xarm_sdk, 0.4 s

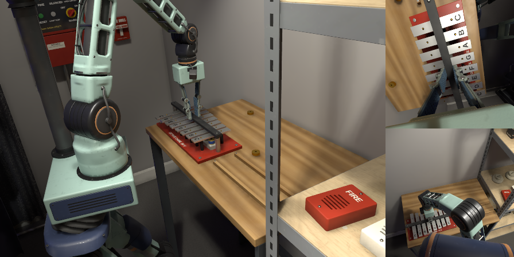R 350 258 96, 0 1 -100, -98 -21 0, 21. Base. Camera 109 -840 577, 19 88 -44, 96 -25 -10
arm.set_servo_cartesian([349.8, 258.1, 96.5, -179.8, 0.6, -77.6])
arm.set_gripper_position(131)
base.move(0.0, 0.0, 0.0)

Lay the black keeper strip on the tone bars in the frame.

arm.set_servo_cartesian([349.8, 258.0, 90.6, -179.8, 0.6, -77.7])
arm.set_gripper_position(82)
